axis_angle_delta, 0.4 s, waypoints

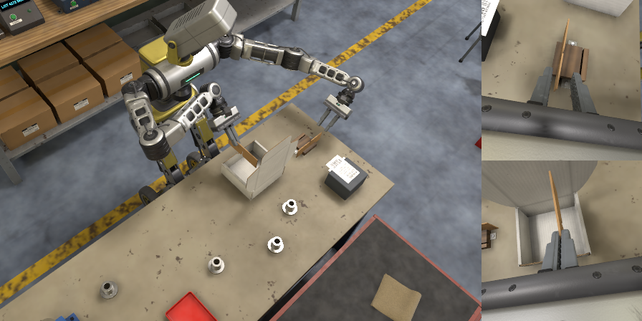R 416 -58 181, 71 -2 -71, -2 -100 0, 2. L 559 320 98, -2 -70 -71, -100 3 0, 28. Base. Camera 1026 -787 1429, -35 45 -82, 71 70 8

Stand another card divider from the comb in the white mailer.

right position: 0.0 0.0 0.0; gripper: 0.0
left position: -0.1 -3.0 -5.0; rotation: -0.17 0.88 0.45 0.1
base: 0.0 0.0 0.0
